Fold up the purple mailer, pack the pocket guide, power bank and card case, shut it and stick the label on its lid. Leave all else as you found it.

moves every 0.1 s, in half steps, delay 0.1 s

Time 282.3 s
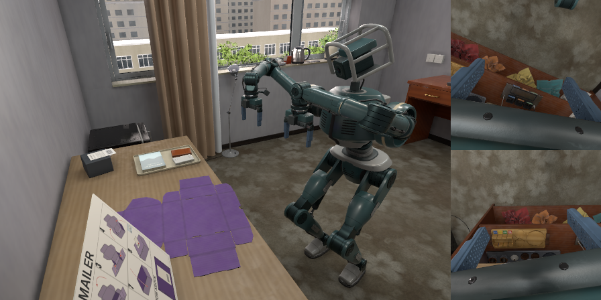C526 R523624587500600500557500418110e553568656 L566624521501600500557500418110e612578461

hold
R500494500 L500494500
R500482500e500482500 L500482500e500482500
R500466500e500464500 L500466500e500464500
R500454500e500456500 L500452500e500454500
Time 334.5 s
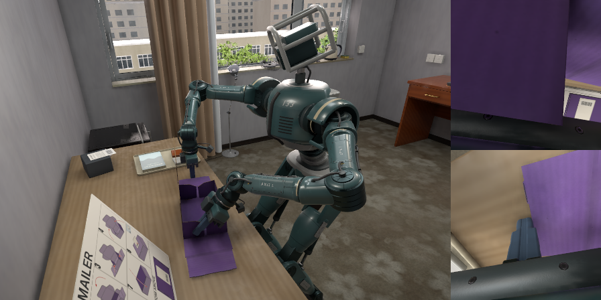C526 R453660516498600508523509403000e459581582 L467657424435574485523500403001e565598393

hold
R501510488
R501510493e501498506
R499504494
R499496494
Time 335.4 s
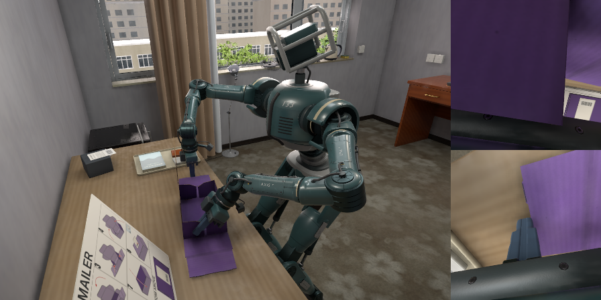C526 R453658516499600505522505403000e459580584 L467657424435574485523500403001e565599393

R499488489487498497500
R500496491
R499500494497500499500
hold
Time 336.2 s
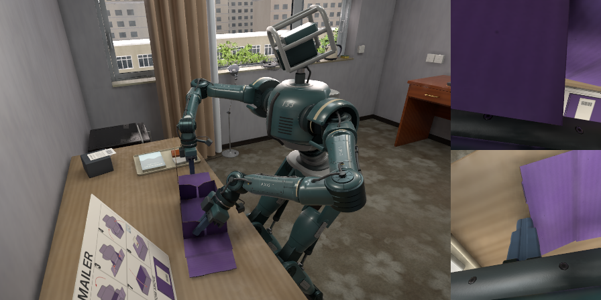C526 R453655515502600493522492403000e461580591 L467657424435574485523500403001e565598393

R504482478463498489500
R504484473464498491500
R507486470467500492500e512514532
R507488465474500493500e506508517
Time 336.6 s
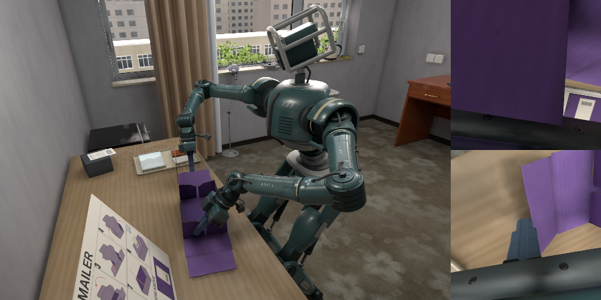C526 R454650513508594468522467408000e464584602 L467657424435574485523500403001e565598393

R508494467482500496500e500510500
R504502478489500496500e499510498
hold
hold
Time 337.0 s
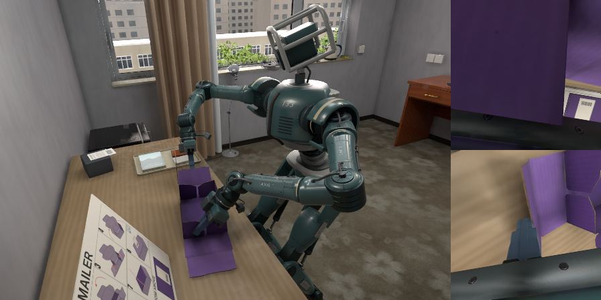C526 R455648507511588455520453414000e465586604 L467657424435574485523500403001e565598393

hold
R497504477515500504540
R495506458528500506540
R495520464526500507540
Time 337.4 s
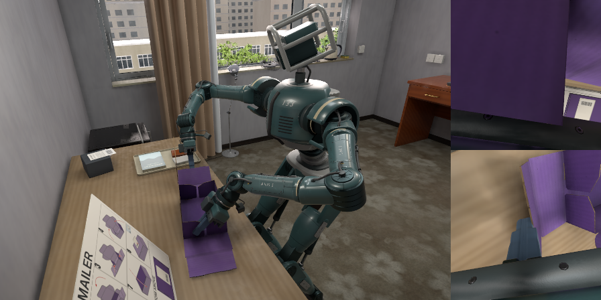C526 R455648505510590458520457412002e464585601 L467657424435574485523500403001e565598393

R497536486521500505537
R496542504528500506500e490492449
R494538514533500508500e492484444
R496532513530500507500
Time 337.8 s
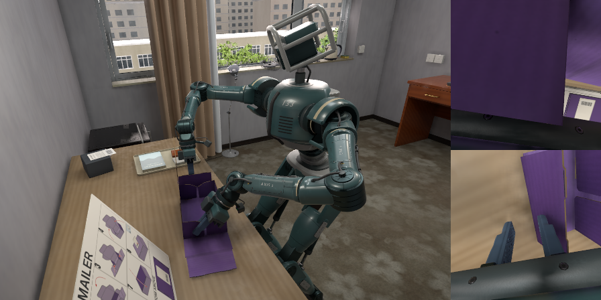C526 R454654502505597476522476405038e460583587 L467657424435574485523500403001e565598393

R496526509525500505500
R496526506522500504500
R498524505521500505500
R501522497
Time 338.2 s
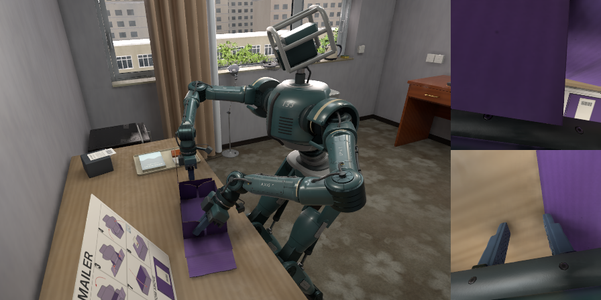C526 R454659504501600496522496403048e458581577 L467657424435574485523500403001e565599393

R504518489
R502514490504500498500
R503510492
R502494490496500497500
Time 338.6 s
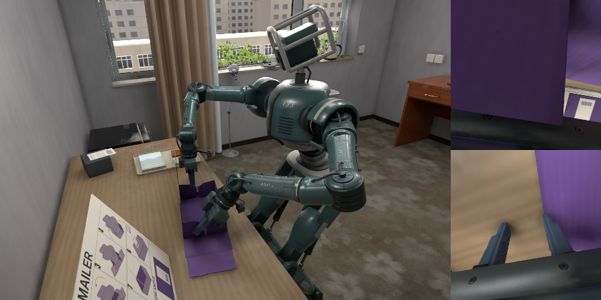C526 R454660503499600501522501403046e458581573 L467657424435574485523500403001e565599393

R503476487487500496500
R503466483472500494500
R504468482462500490500
R506474477453500488500
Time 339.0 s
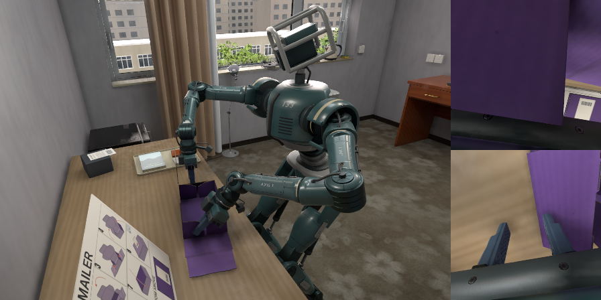C526 R454655501502600490522490403048e459581578 L467657424435574485523500403001e565599393

R505478475453500486500e510522564
R501488484469500491500e507514537
Re503504514
hold
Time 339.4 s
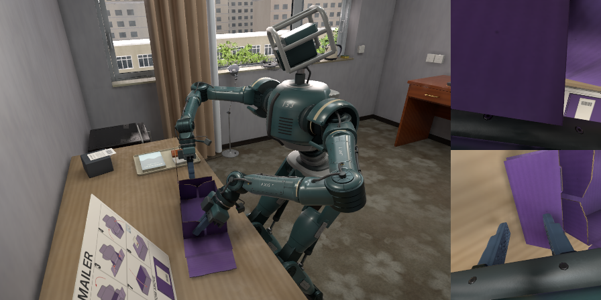C526 R455651497509592461521460411048e460585591 L467657424435574485523500403001e565599393

R499502498
hold
R498504501503500501500
R495514516510500502500
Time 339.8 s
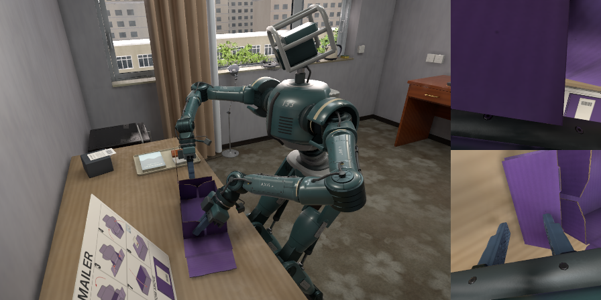C526 R455650497509591460521459411048e460584591 L467657424435574485523500403001e565598393

R491526531517500503500
R488530538523500506500
R489530532528500506500
R493528521533500508500
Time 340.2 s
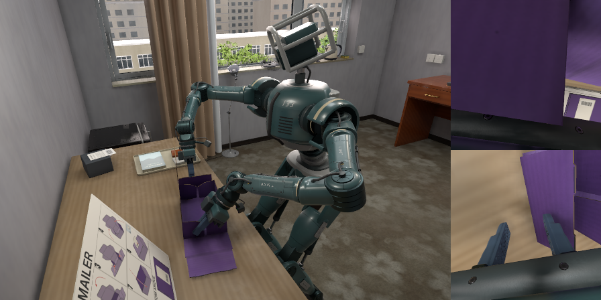C526 R454655503507595471522470407048e460584590 L467657424435574485523500403001e565598393

R494528514536500509500
R496522506530500507500
R497518499522500504500
R501510488513500503500
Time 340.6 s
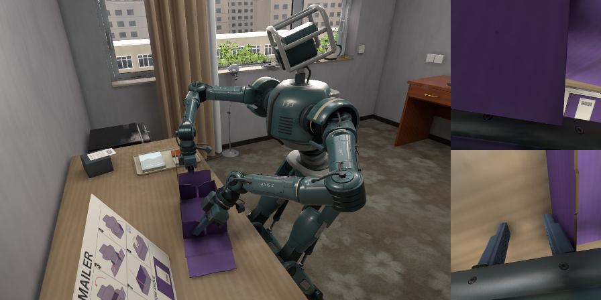C526 R453660506501600494522494403048e459582580 L467657424435574485523500403001e565598393

R502508481
R503506483
hold
hold
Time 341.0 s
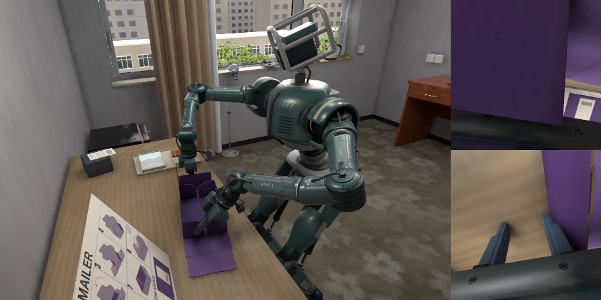C526 R454660505500600501522501402046e458582575 L467657424435574485523500403001e565598393

R502500490
R501494488
R503484487492498497500
R502476486485498496500
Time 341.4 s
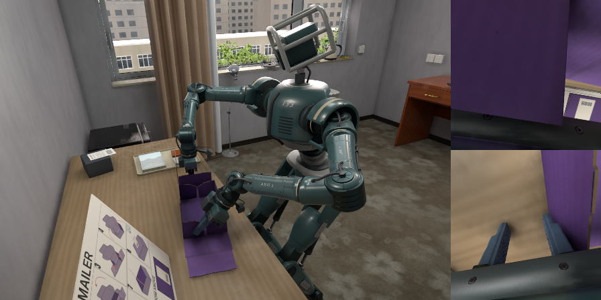C526 R454660505500600501522501402046e458582575 L467657424435574485523500403001e565598393

R504474480478500496500
R505474475472500494500
R506478472467498492500e505504540
R507482470464498491500
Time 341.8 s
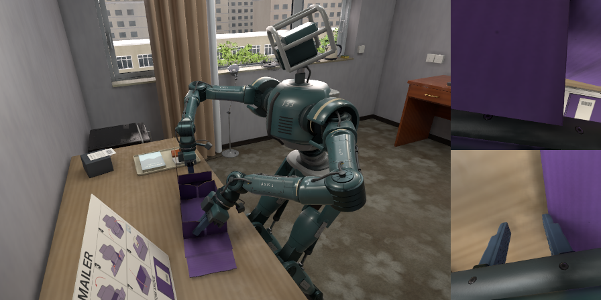C526 R454654503503599486522485404046e459581582 L467657424435574485523500403001e565598393

R509486464463498489500
R509488464466498490500
R504494478479500493500
hold
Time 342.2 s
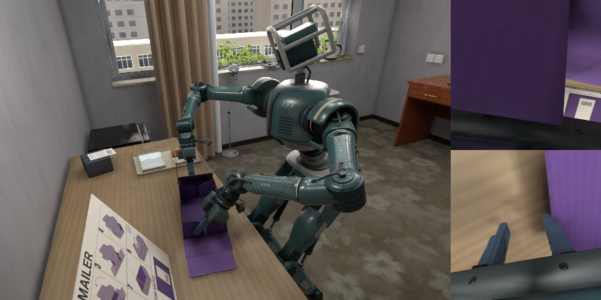C526 R455651497509592462521461410048e460585590 L467657424435574485523500403001e565598393

R498500496497500499500
hold
hold
R500500491485500496500
R503498483470500493500
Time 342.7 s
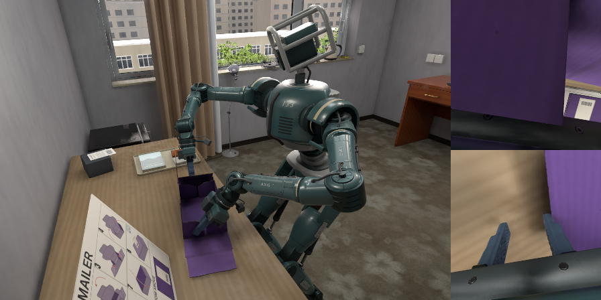C526 R456650496510591460521459411048e460585591 L467657424435574485523500403001e565598393

R503496483464500491500
R503492479463500489500
R504486473462500490500
R506480468464502491504
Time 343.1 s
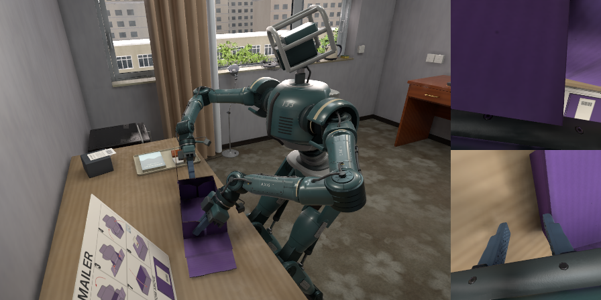C526 R456649492515578439518437424048e463593598 L467657424435574485523500403001e565598393

R509474460471502492500e502518499
R510472453479500495500
R511478447487500497500
R513488446497500499495
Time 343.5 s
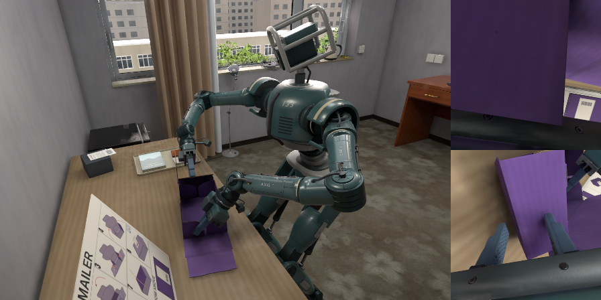C526 R458643484518562423514421440052e463597599 L467657424435574485523500403001e565598393

R509496460513498503500
R504506478526498507492
R501508488533500508500
R500510491536500509500e489448443 Le499512503
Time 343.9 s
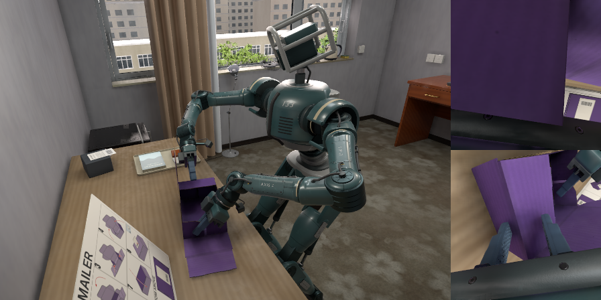C526 R460642476517568429516427434043e460593589 L467657424435574485523500403001e565598393

R500512491536500509500
R500514491536500509491
R499516494538500508500
R498516496538500508488
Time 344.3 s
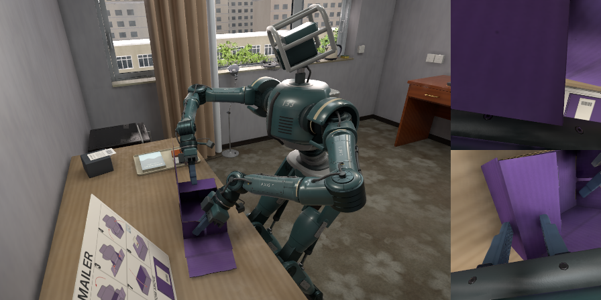C526 R461644474512586450520448417036e458583576 L467657424435574485523500403001e565599393

R497520499536500509500
R498522496534500510490
R496528502536500509490e513482433
R496532504533498508500
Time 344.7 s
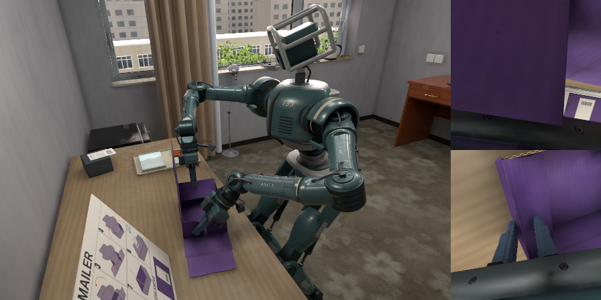C526 R460645475505597476521475406021e459577562 L467657424434574484523500403001e565599393

R496532504523498506496
R496528506514498502500
hold
hold
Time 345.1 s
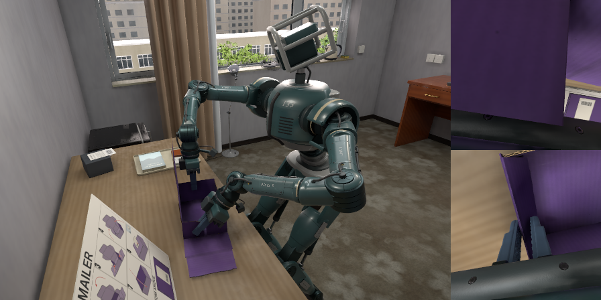C526 R460648476501600494523494403015e462575552 L467656424434574485523500403001e565599393

R499514503502500499500
hold
hold
R490520503497500517500
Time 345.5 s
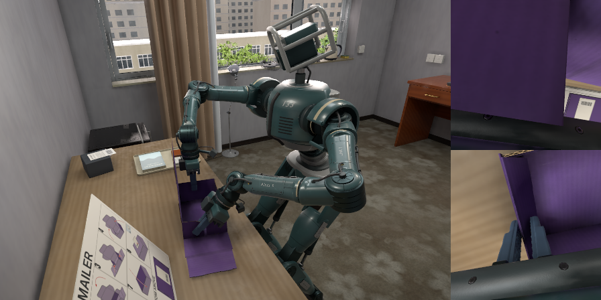C526 R460648476501600494523494403014e462575552 L467656424434574485523500403001e565599393

R483526502496500536500
R477528503495500543500
R475526504495500543500
R475522504497502542500e512478478
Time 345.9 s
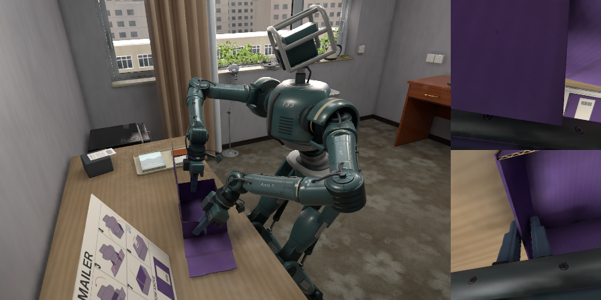C526 R458650476479597490523495403015e463571551 L467656424434574485523500403001e565599393

R478518505497502538500e513482473
R485514505498502523500
hold
hold
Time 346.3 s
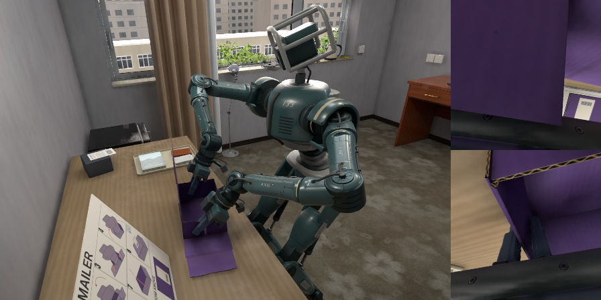C526 R455652475455588487523497403014e465568547 L467656424434574484523500403001e565599393

R497502499500500500500 L497502499500500500500
hold
hold
hold
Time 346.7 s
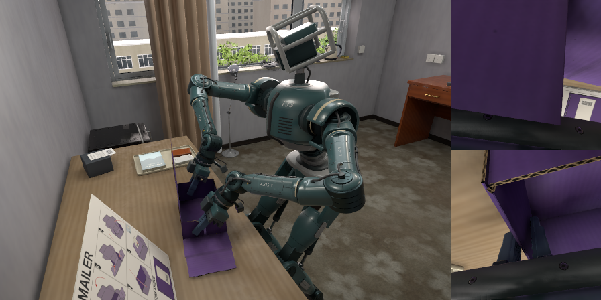C526 R454653475455588486523497403014e465568547 L466656424435574484523500403001e565599393

hold
R494508505500500518500 L505514502500500500508
R489512510499502534497 L510524502
R490522507499502525496 L510526502
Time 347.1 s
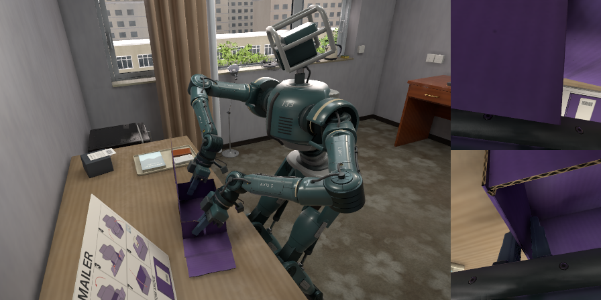C526 R454653476450586486524498403014e465568546 L466656424435574484523500403001e565599394

R494530505 L510526502
R497532504501500502497e500516491
R497534504e503514487
Re500518491
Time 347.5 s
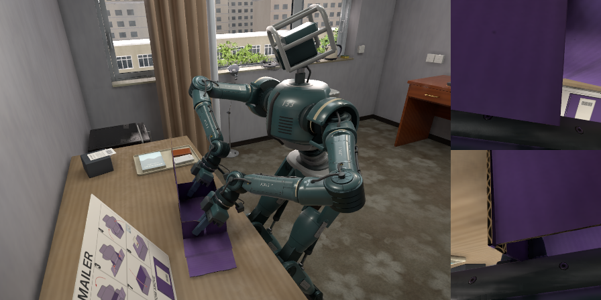C526 R453655476441579486523499403007e466569542 L466657424435574484523500403002e565599394

hold
hold
R497540504
R497548504
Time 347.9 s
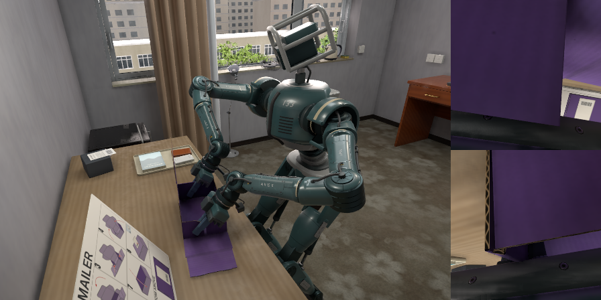C526 R454655476441580486523500403007e466569542 L467657424435574484523500403002e565599394

R497552504
R496552504
hold
hold
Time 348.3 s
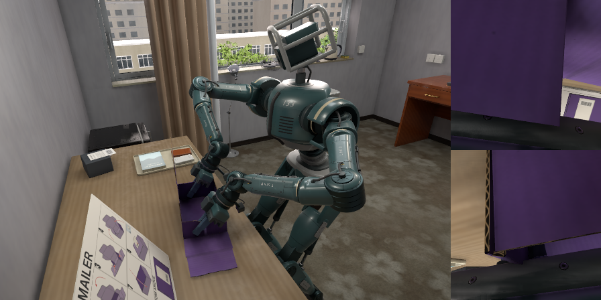C526 R454656476443581486523499403007e466570542 L467657424435574484524500403002e564599394

R493548504
R493544504500500509508
R493534504
R493524504
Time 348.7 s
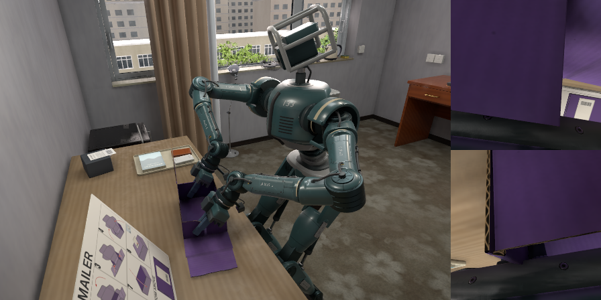C526 R454656476444581486523499403011e466570543 L467657424435574484524500403002e565599394

R493522504
hold
hold
R495526503502500508497
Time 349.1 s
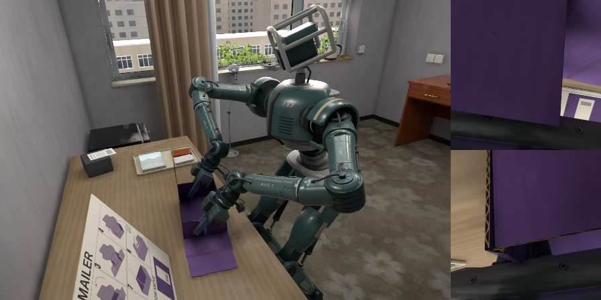C526 R454656476443581486523499403015e466570543 L467657424435574484524500403002e565599394

R493526504501500506496
R493526504501500506497
Re504508487
R493526504502500508497
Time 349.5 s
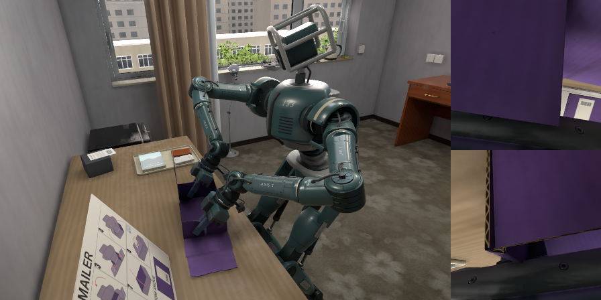C526 R454656476443581486523499403008e466570543 L467657424435574484524500403002e565599394

hold
hold
R493526504499500507500
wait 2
R493532504
R495540503
R495548503
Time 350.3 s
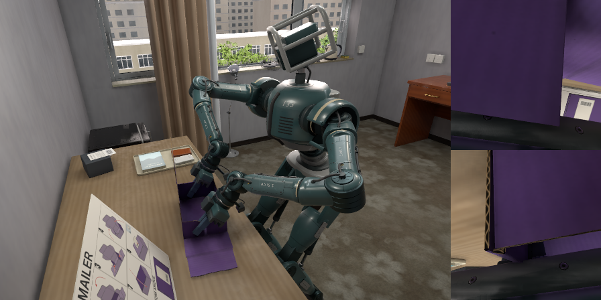C526 R454656476443581486523500403006e466569542 L467657424435574484524500403002e565599394

R496554504
R496556504
R496558504
R496506497502500499500 L496506497502500499500
